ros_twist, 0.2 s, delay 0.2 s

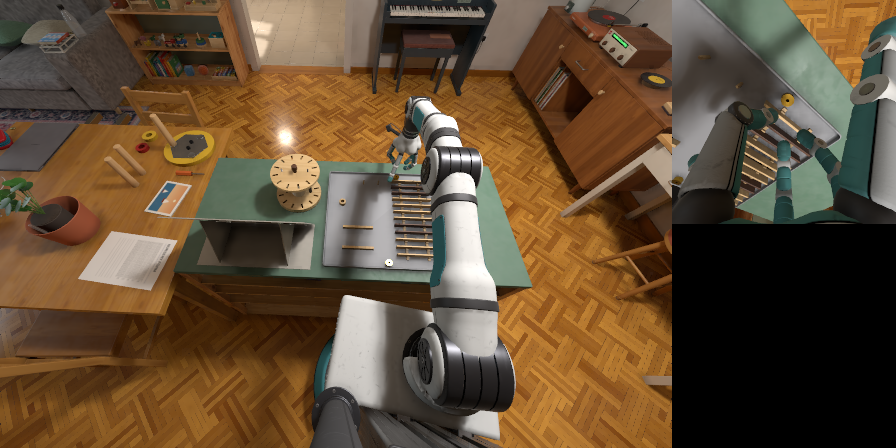R 794 87 111, 0 0 -100, -3 -100 0, 34, tips 0 -25 147, 113 -37 129, 15 20 146, -15 20 147, -109 -35 132. Base. Camera 11 201 862, 50 10 -86, 20 -98 0

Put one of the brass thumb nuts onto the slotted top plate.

twist: {linear: {x: 0.003, y: -0.003, z: -0.076}, angular: {x: 0.00, y: 0.00, z: 0.00}}
gripper: {position: 0.034}
thumb: {thumb_x: 0.000, thumb_y: 0.000, thumb_z: 0.000}
index: {index_x: 0.000, index_y: 0.000, index_z: 0.000}
middle: {middle_x: 0.000, middle_y: 0.000, middle_z: 0.000}
ring: {ring_x: 0.000, ring_y: 0.000, ring_z: 0.000}
little: {little_x: 0.000, little_y: 0.000, little_z: 0.000}
cmd_vel: {linear: {x: 0.000, y: 0.000}, angular: {z: 0.00}}
